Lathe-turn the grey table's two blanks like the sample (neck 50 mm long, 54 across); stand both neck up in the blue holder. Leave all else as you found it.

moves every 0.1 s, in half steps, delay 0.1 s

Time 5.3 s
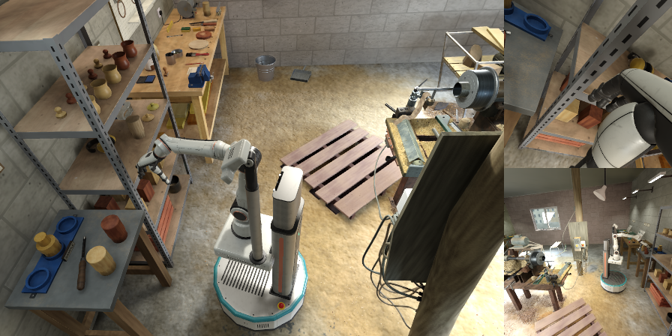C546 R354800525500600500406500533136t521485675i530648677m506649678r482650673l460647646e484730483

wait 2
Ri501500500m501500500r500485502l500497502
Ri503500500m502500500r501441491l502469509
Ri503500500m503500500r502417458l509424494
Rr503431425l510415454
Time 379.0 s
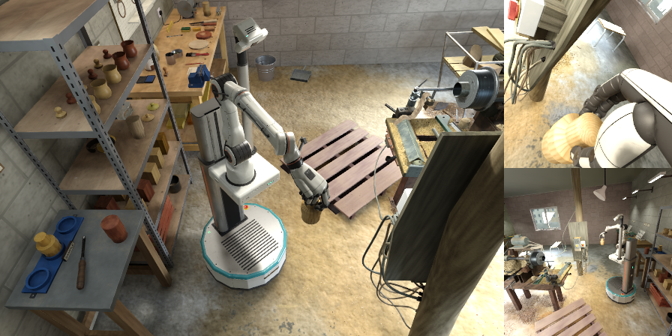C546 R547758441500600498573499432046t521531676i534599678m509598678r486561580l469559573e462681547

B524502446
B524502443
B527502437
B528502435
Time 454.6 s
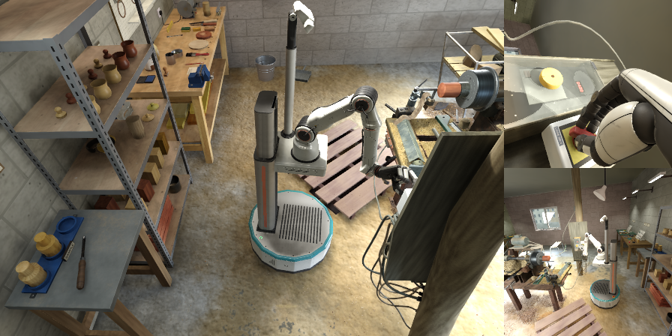C546 R665784470496500400567426497009t521550676i532578677m509582677r486561579l469559572e617705547

Rt500499500i500501500m500501500
Ri500501500m500501500
Rt501499500i500502500m500502500
Rt501499500i500503500m500503500
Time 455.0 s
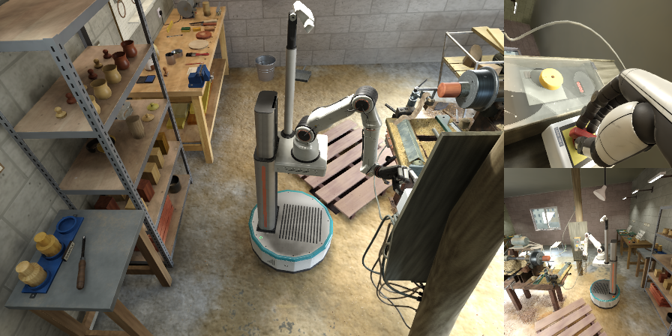C546 R665785470496500400567426497013t520547677i533580677m509583678r486561579l469559572e618705548

Rt501495499i500507500m500506500r500499502l500499502
Rt501488499i501514501m500511500r500499505l500498505
Rt501488500i501513501m500511500r500498505
Rt500493501i501509501r500498509l501498507
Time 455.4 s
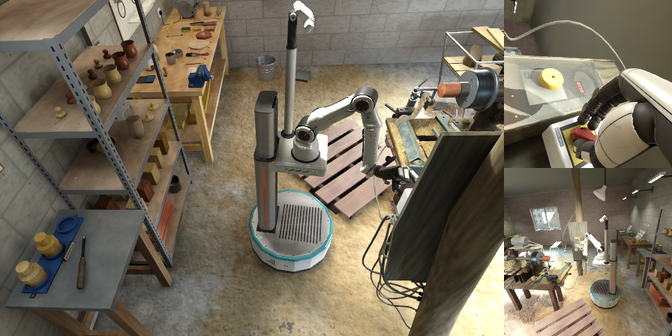C546 R665785470496500400567426497035t521537676i533593678m509594678r486559584l469557576e618706547

Ri500504500r500499506l501500505
Rt500501500r499501505l500500504
Ri500501500r500500503l500500502
Rl500500502
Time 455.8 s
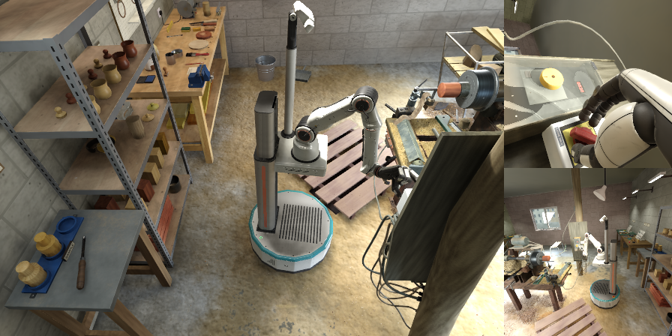C546 R665785469496500400567426497040t521535677i534597678m509597678r486559591l469556582e618706547

Rr500499502l501500502
Rr500499502l501500502
R497498504l501499501
R500498518499502503500
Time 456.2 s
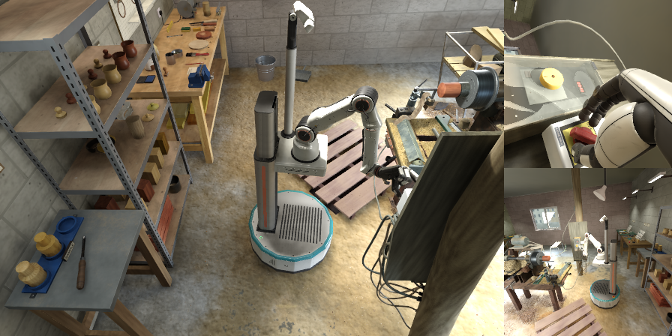C546 R665785470496500400567426497040t521536677i534597678m509597678r486557594l470556584e618706547

R504498534498502505500
R505500549499502507500
R503500555500502509500
R502500548500502509500
